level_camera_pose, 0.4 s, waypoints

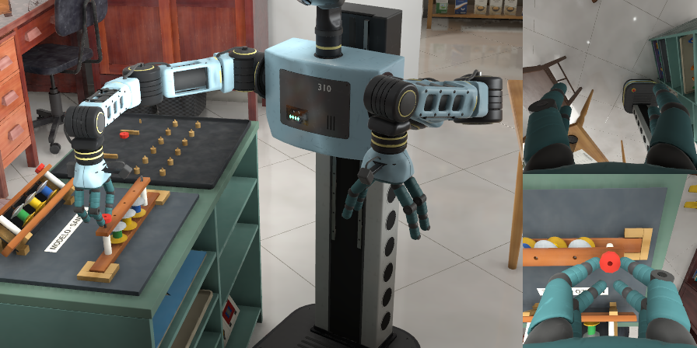R -381 824 1533, 0 100 0, -21 0 -98, 22, tips 19 -18 131, 19 19 131, -19 12 130, -19 -13 129. L 199 671 1217, 0 100 0, -81 0 58, 112, tips 19 66 131, 19 -66 131, -19 -66 131, -19 66 131. Base. Camera 947, -1 43 90, 100 2 0
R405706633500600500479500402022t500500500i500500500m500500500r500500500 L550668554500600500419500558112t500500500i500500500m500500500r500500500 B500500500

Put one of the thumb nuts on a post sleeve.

R405705633500600500479500402006t500505499i500494498 B499500500
